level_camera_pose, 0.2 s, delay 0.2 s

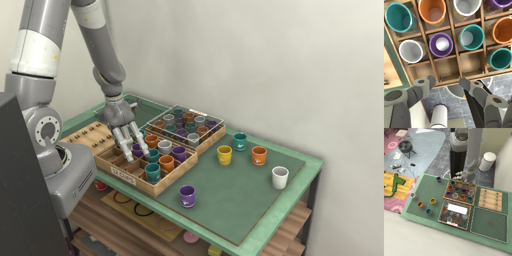R -284 706 1054, 0 100 -1, 60 -1 -80, 45, tips 0 -36 175, 30 126 156, 0 32 178, -30 126 155. Base. Camera 835, -2 52 85, 100 5 0
R429677514500600499560499420045t500500500i500500500m500500500r500500500 B500500500

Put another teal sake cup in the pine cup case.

R443677504500600499567499426065t500491500i500499501m500511500r500498501
